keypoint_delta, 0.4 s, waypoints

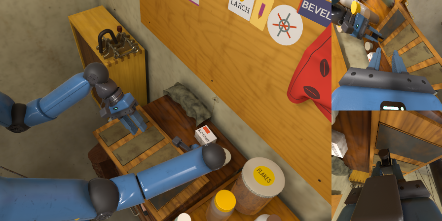R 78 861 422, -31 89 34, -42 19 -89, 30. L -74 742 490, 55 75 -37, -77 62 11, 33. Camera 946, 2 79 61, 100 -2 0

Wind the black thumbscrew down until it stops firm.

R451490460526489516564490570 L517500483482493470492508499
